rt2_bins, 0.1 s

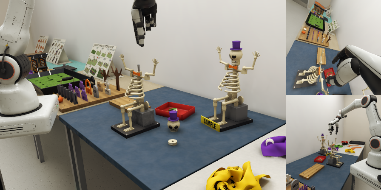R 585 61 410, -1 -1 -100, 5 100 -1, 40, tips 21 26 179, 25 111 181, 7 63 123, -14 57 94, -30 56 85. Camera 414 -1126 542, 13 94 -30, 98 -16 -7

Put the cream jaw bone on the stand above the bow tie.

0 128 128 128 128 128 128 21 129 126 127 131 135 126 129 143 131 128 128 128 128 128 128
